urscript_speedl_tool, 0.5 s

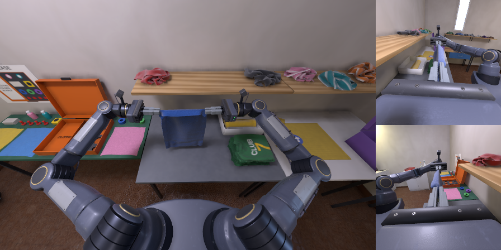R 92 390 438, -100 4 -2, -2 0 100, 4. L -141 390 436, 100 4 1, 1 -1 -100, 4. Base. Head 0 48. Camera 771, 0 74 67, 100 0 0

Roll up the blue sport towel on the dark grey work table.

speedl(in_tool([0.000, 0.000, 0.000, 0.00, 0.00, 0.00]), a=5) # right
rq_move(255) # right
speedl(in_tool([0.000, 0.000, 0.000, 0.00, 0.00, 0.00]), a=5) # left
rq_move(255) # left
set_base([0.000, 0.000, 0.000])
set_head([0.00, 0.00])
